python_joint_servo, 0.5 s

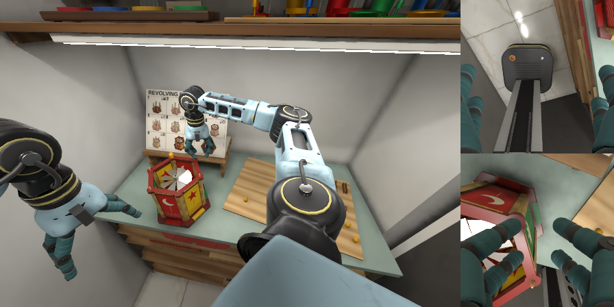R joints 82 78 -76 91 -93 95 -27, 461 -464 1040, 2 -1 -100, -77 -64 0, 29, tips 19 -22 131, 19 23 131, -19 22 131, -19 -22 131. L joints 100 2 -82 84 -81 99 -6, 402 -81 1115, 0 0 -100, 0 -100 0, 112, tips 19 66 131, 19 -66 131, -19 -66 131, -19 66 131. Torso joints 748. Base. Head -60 39. Camera 97 -77 1459, 39 -67 -63, -86 -50 0
right.servo_j([1.433, 1.365, -1.333, 1.594, -1.615, 1.660, -0.470])
right.gripper.move(0.029)
right.move_thumb(0.019, -0.022, 0.131)
right.move_index(0.019, 0.023, 0.131)
right.move_middle(-0.019, 0.022, 0.131)
right.move_ring(-0.019, -0.022, 0.131)
left.servo_j([1.741, 0.032, -1.439, 1.473, -1.413, 1.721, -0.106])
left.gripper.move(0.112)
left.move_thumb(0.019, 0.066, 0.131)
left.move_index(0.019, -0.066, 0.131)
left.move_middle(-0.019, -0.066, 0.131)
left.move_ring(-0.019, 0.066, 0.131)
torso.move(0.748)
base.move(0.000, 0.000, 0.000)
head.move(-1.044, 0.684)

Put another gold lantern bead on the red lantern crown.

right.servo_j([1.228, 1.731, -1.468, 1.892, -1.601, 1.327, -0.361])
right.gripper.move(0.028)
right.move_middle(-0.019, 0.023, 0.131)
left.servo_j([1.741, 0.032, -1.440, 1.472, -1.413, 1.721, -0.108])
head.move(-1.041, 0.685)
